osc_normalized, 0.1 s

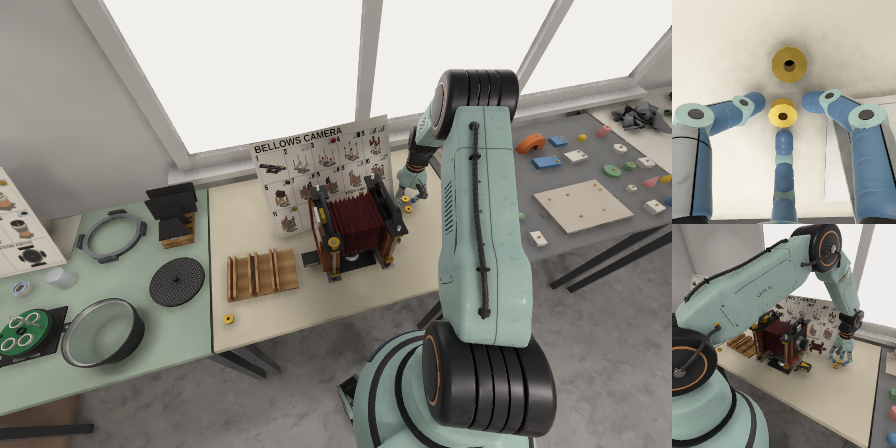R 477 -325 17, 0 0 -100, 71 71 0, 38, tips 0 -27 147, 23 13 147, -23 14 147. Base. Camera 33 177 771, 50 -26 -83, -46 -89 0

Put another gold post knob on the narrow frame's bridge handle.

[0.000, 0.000, -0.014, 0.000, 0.000, 0.000, 0.47, 0.000, 0.000, 0.000, 0.000, 0.000, 0.000, 0.000, 0.000, 0.000, 0.000, 0.000, 0.000]
